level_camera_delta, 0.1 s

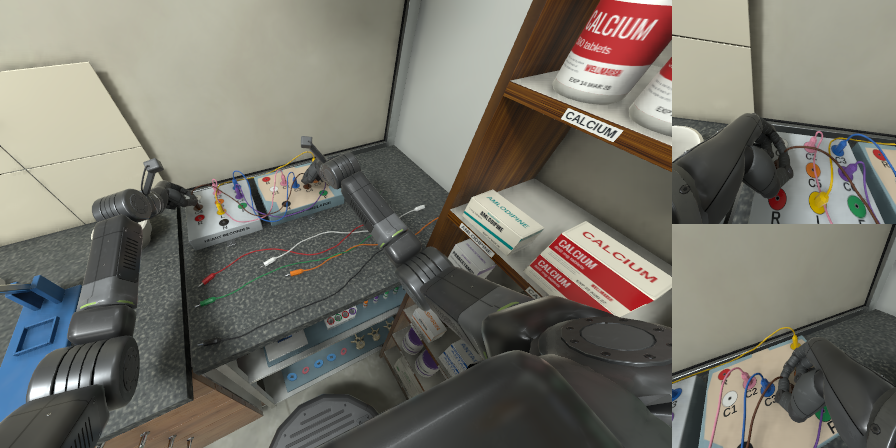R -98 495 639, -66 73 19, 26 -1 96, 0, tips 18 40 106, 20 50 107, 6 43 66, -10 40 58, -21 40 53. L -400 494 544, 48 73 49, 71 0 -71, 0, tips 18 -40 106, 19 -50 107, 7 -44 66, -9 -40 59, -21 -40 53. Base. Camera 571, 0 74 67, 100 0 0

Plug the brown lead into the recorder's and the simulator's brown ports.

R501505500500500500501t502514492i503487491m500501498r500501499l500501499 L499504501500500500501t503477482i506521481m500500497r500499498l500500499 B500500500
